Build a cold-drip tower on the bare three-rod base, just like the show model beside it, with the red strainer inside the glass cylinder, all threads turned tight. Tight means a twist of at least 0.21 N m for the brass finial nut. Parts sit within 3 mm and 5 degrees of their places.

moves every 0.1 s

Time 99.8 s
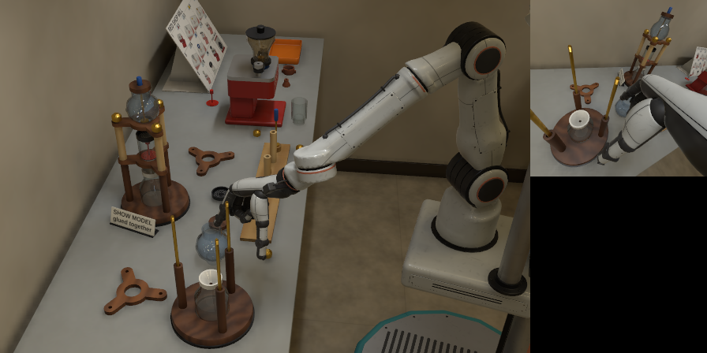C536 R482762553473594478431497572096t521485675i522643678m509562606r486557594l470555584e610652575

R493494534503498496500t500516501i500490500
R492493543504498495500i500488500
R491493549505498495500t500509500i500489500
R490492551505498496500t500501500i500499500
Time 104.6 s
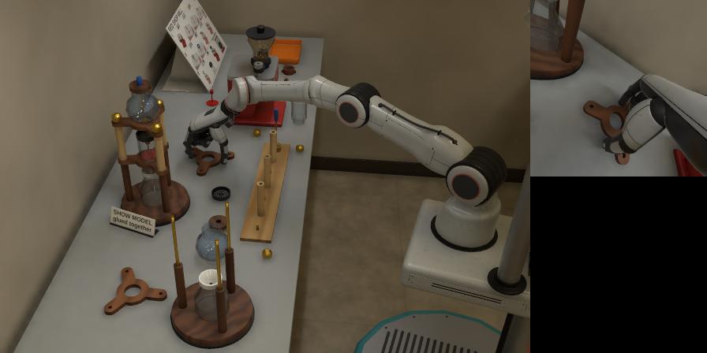C536 R447807701499600500404499527063t521509677i522624678m509562605r486557594l470556585e561721635

hold
Rt500499500
hold
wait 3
R501500500
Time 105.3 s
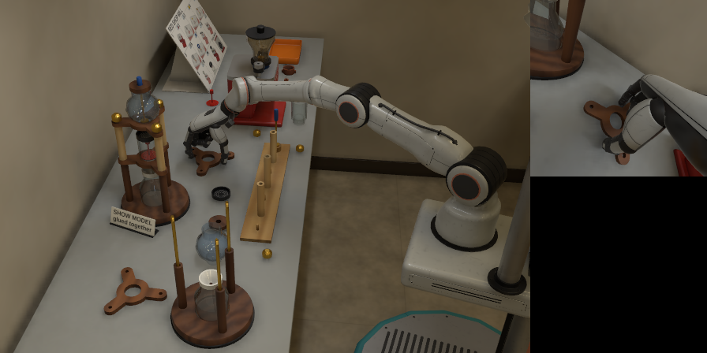C536 R447807701499600500404499527064t521508677i522624678m509562605r486557594l470556585e561720635

R501502500t500502500i500499500
Rt500504500i500496500
R501502499
Rt500504500i500496500
Rt500505500i500496500
Ri500496500
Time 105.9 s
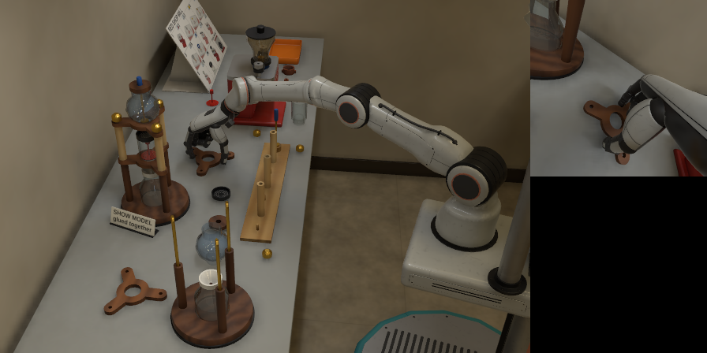C536 R447807701499600500404499527060t522510677i521620678m509562605r486557594l470556585e561721635

Ri500496500
Rt500505500i500495500
hold
Rt500505500i500495500
Rt500505500i500495500
Rt500505500i500495500
Rt500505500i501500500
Rt500504500i501497500
Rt500510500i501491499m500500497r500501497l500500497
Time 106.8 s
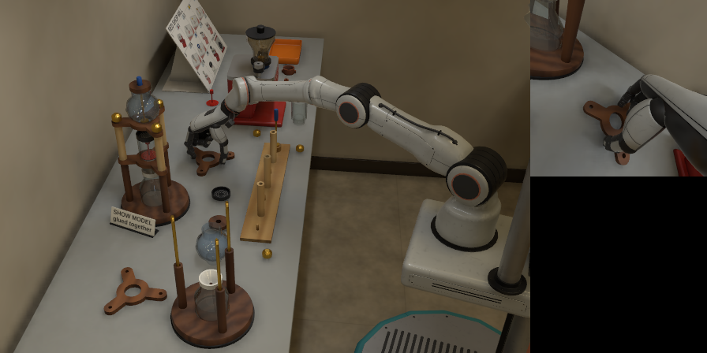C536 R447807701499600500404499527054t522513677i521615678m509562605r486557594l470556585e561721635

Rt500515499i501485498m500499495r500500496l501500496
Rt501517499i501485498r500500496l501501496
Rt501518499i501485499m500500495r500500496l501501496
Rm500500495r500500496
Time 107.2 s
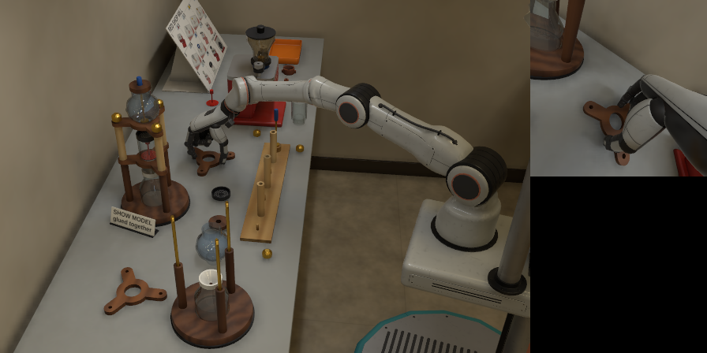C536 R447807701499600500404499527052t521514677i522612678m509561598r486557588l470557579e561721635

Rm500500496r500501496l501501497
Rm500500496r500501496l500501497
Rm500500496r499501496l500501497
Rm500500496r499501496l500501497
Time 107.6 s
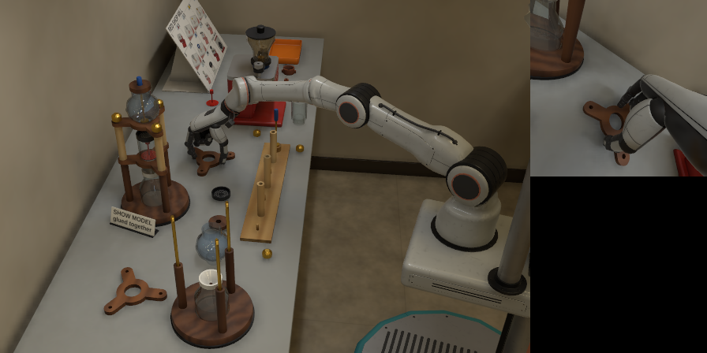C536 R447807701499600500404499527052t522514677i521612678m509561593r486558583l470558575e561721635

R501501499m500501497l500501497
R501494499m500502498r500502498l500501498
R501486496
R504478486501498500500m500502498r500502498
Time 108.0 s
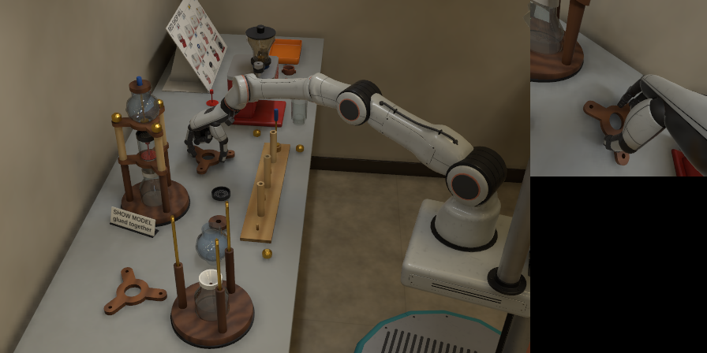C536 R447803700499600500404499527052t522514677i521613678m509563590r486560580l469559573e561718635

R509475474501496500500
R513473464501495500500
R515472458501494499500
R514471454500494499500
